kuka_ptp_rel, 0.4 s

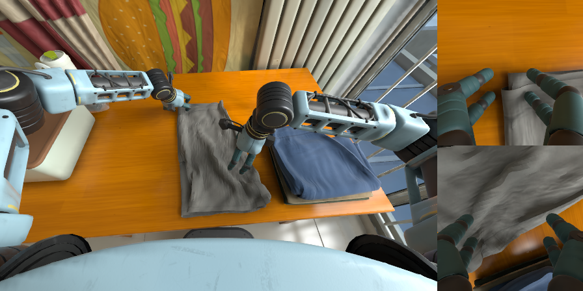R joints 75 43 -80 127 77 -85 98, 371 -68 93, 9 17 -98, 96 -27 4, 95, tips 18 -56 131, 19 55 131, -19 57 131, -19 -56 131. L joints 96 31 -121 80 74 -42 152, 644 167 26, 50 -6 -86, -1 -100 7, 42, tips 19 29 131, 19 -30 131, -19 -30 131, -19 29 131. Torso joints 599. Base. Head 0 58. Camera 122 0 535, 53 0 -85, 0 -100 0

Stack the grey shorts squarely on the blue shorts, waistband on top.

R: PTP_REL {A1 -0.78, A2 -2.35, A3 2.99, A4 -9.51, A5 -3.02, A6 5.04, A7 5.70}
R: GRIP(80.7)
R: SET_thumb({thumb_x 0.0, thumb_y 6.3, thumb_z 0.1})
R: SET_index({index_x 0.0, index_y -5.5, index_z 0.0})
R: SET_middle({middle_x 0.0, middle_y -4.5, middle_z 0.1})
R: SET_ring({ring_x 0.0, ring_y 4.5, ring_z 0.0})
L: GRIP(42.6)
L: SET_ring({ring_x 0.0, ring_y 0.1, ring_z -1.0})
